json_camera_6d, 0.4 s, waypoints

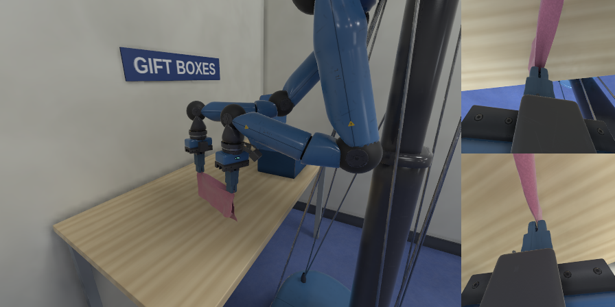R -121 60 843, 2 97 25, -81 16 -56, 2. L 3 109 679, -2 95 31, 81 -16 56, 2. Base. Camera 471, -4 -95 -31
{"right": {"position": [-0.121, 0.060, 0.843], "rotation": [0.582, 0.197, -0.789, -0.813, 0.161, -0.559], "gripper": 0.002}, "left": {"position": [0.003, 0.109, 0.679], "rotation": [-0.585, -0.265, 0.767, 0.811, -0.164, 0.562], "gripper": 0.002}, "base": [0.000, 0.000, 0.000]}

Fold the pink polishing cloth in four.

{"right": {"position": [-0.118, 0.045, 0.849], "rotation": [0.583, 0.198, -0.788, -0.812, 0.161, -0.561], "gripper": 0.000}, "left": {"position": [0.006, 0.094, 0.683], "rotation": [-0.586, -0.293, 0.756, 0.809, -0.165, 0.564], "gripper": 0.000}, "base": [0.000, 0.000, 0.000]}
